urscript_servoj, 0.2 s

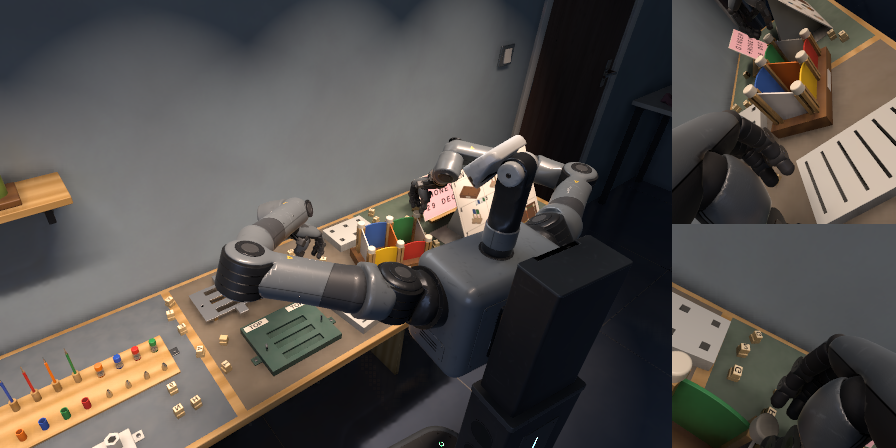R joints 58 82 -51 109 -116 69 -125, 569 -237 173, 0 0 -100, 99 -16 0, 25, tips 17 26 124, 25 67 125, 6 68 124, -13 40 66. L joints 94 93 -97 123 123 -41 -36, 501 199 164, 1 -2 -100, -35 93 -2, 45, tips 17 -16 123, 26 -77 125, 6 -77 125, -13 -40 67. Torso joints 575. Base. Camera -445 654 1012, 71 -41 -57, -48 -88 2
servoj([1.0083, 1.4244, -0.8841, 1.9073, -2.0207, 1.2107, -2.1844]) # right
rq_move(189) # right
set_thumb([0.017, 0.026, 0.124]) # right
set_index([0.025, 0.067, 0.125]) # right
set_middle([0.006, 0.068, 0.124]) # right
set_ring([-0.013, 0.040, 0.066]) # right
servoj([1.6419, 1.6259, -1.6884, 2.1550, 2.1480, -0.7157, -0.6291]) # left
rq_move(136) # left
set_thumb([0.017, -0.016, 0.123]) # left
set_index([0.026, -0.077, 0.125]) # left
set_middle([0.006, -0.077, 0.125]) # left
set_ring([-0.013, -0.040, 0.067]) # left
set_torso([0.575])
set_base([0.000, 0.000, 0.0000])

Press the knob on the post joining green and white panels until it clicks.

servoj([1.0057, 1.4258, -0.8848, 1.9096, -2.0222, 1.2087, -2.1825]) # right
rq_move(212) # right
set_thumb([0.017, 0.031, 0.124]) # right
set_index([0.024, 0.062, 0.125]) # right
set_middle([0.006, 0.064, 0.124]) # right
set_thumb([0.017, -0.017, 0.124]) # left
set_base([0.000, 0.000, -0.0001])
